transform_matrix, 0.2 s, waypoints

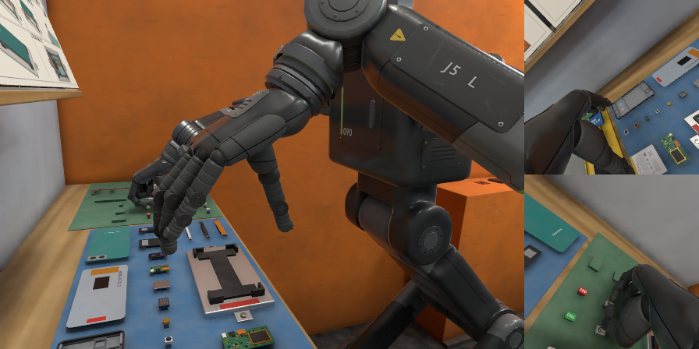R 521 -290 12, 5 0 -100, 100 -2 5, 0, tips 18 36 106, 19 56 108, 6 44 66, -10 40 58, -21 40 53. L 432 318 186, -1 0 -100, -100 0 1, 96, tips 15 12 123, 21 -106 124, 4 -106 125, -13 -107 122, -28 -104 102. Base. Camera 503 635 316, -30 -93 -23, -95 30 3
right matrix: 0.024 0.998 0.055 0.521 1.000 -0.025 0.004 -0.290 0.005 0.055 -0.998 0.012; gripper: 0.000; thumb: 0.018 0.036 0.106; index: 0.019 0.056 0.108; middle: 0.006 0.044 0.066; ring: -0.010 0.040 0.058; little: -0.021 0.040 0.053
left matrix: 0.001 -1.000 -0.005 0.432 -1.000 -0.001 -0.001 0.318 0.001 0.005 -1.000 0.186; gripper: 0.096; thumb: 0.015 0.012 0.123; index: 0.021 -0.106 0.124; middle: 0.004 -0.106 0.125; ring: -0.013 -0.107 0.122; little: -0.028 -0.104 0.102
base: 0.000 0.000 0.000

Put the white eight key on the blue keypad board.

right matrix: 0.024 0.999 0.038 0.517 1.000 -0.024 -0.015 -0.295 -0.014 0.039 -0.999 0.029; thumb: 0.019 0.040 0.104; index: 0.020 0.051 0.106; middle: 0.006 0.044 0.063; ring: -0.010 0.041 0.056; little: -0.021 0.040 0.052
left matrix: 0.001 -1.000 -0.006 0.432 -1.000 -0.001 -0.001 0.318 0.001 0.006 -1.000 0.186
